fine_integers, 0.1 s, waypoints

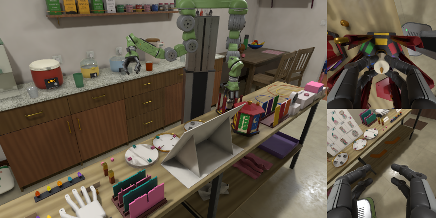R 291 -611 284, 70 -6 -71, -23 -96 -15, 45, tips 18 -30 147, 18 30 147, -18 30 147, -18 -30 147. L 466 48 96, -1 0 -100, -99 -10 1, 12, tips 19 13 146, 18 -14 146, -18 -14 146, -18 14 146. Base. Camera 1694 -589 709, -88 12 -46, 14 99 0
29071,-61055,28416,-28256,4199,-11787,4463,1842,-3044,14687,1842,3019,14681,-1842,3039,14680,-1843,-3019,14680,46649,4846,9638,23319,-20997,-111,1152,1920,1345,14588,1842,-1407,14586,-1842,-1377,14582,-1842,1440,14592,0,0,0

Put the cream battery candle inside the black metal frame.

29075,-61021,28448,-28173,4260,-11833,4509,1842,-3105,14712,1842,3110,14607,-1842,3083,14606,-1842,-3111,14606,46635,4850,9331,23337,-21002,-43,69,1852,383,14248,1942,-7,13986,-1742,-78,13982,-1742,-60,13992,3,1,1
